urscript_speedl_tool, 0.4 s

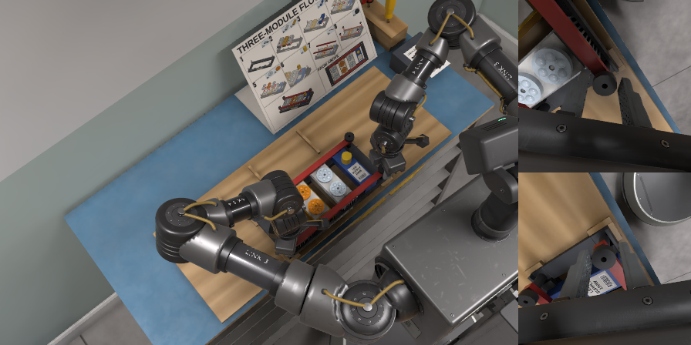R 215 1419 683, 0 100 1, 33 1 -94, 35. L -43 1419 476, 0 100 0, -18 0 -98, 36. Base. Camera 1499, -8 90 43, 100 9 0

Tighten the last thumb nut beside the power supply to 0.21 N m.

speedl(in_tool([-0.001, 0.000, -0.001, 0.01, -0.01, -1.97]), a=5) # right
rq_move(175) # right
speedl(in_tool([0.001, 0.001, 0.001, -0.01, 0.00, -1.99]), a=5) # left
rq_move(173) # left
set_base([0.000, 0.000, 0.000])
